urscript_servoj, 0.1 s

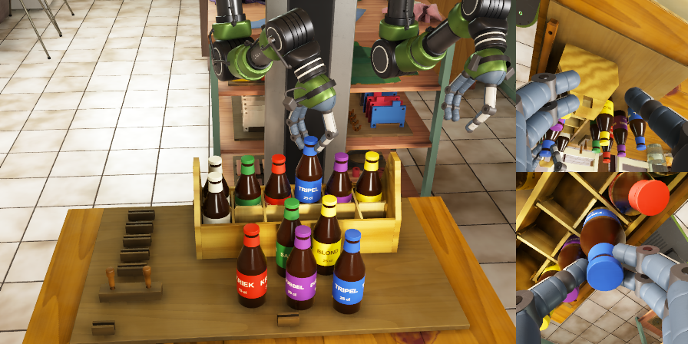R joints -28 8 117 16 -89 159, 467 15 976, -2 -2 -100, -59 -80 2, 17, tips 0 -17 144, 12 17 146, -12 17 146. L joints 29 -6 139 15 -91 -166, 425 322 1024, 17 -30 -94, 87 49 0, 39, tips 0 29 145, 12 -27 146, -12 -27 146. Torso joints 664. Base. Camera 1645 1 1599, -86 -7 -51, -8 100 0
servoj([-0.4826, 0.1334, 2.0367, 0.2783, -1.5470, 2.7731]) # right
rq_move(221) # right
set_thumb([0.000, -0.017, 0.144]) # right
set_index([0.012, 0.017, 0.146]) # right
set_middle([-0.012, 0.017, 0.146]) # right
servoj([0.4993, -0.1017, 2.4192, 0.2598, -1.5820, -2.8985]) # left
rq_move(177) # left
set_thumb([0.000, 0.029, 0.145]) # left
set_index([0.012, -0.027, 0.146]) # left
set_middle([-0.012, -0.027, 0.146]) # left
set_torso([0.664])
set_base([0.000, 0.000, 0.0000])

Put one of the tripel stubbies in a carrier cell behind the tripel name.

servoj([-0.4843, 0.0956, 1.9816, 0.2788, -1.4545, 2.7477]) # right
rq_move(251) # right
set_thumb([0.000, 0.002, 0.136]) # right
set_index([0.012, 0.000, 0.139]) # right
set_middle([-0.012, 0.000, 0.139]) # right
set_base([0.000, 0.000, -0.0001])
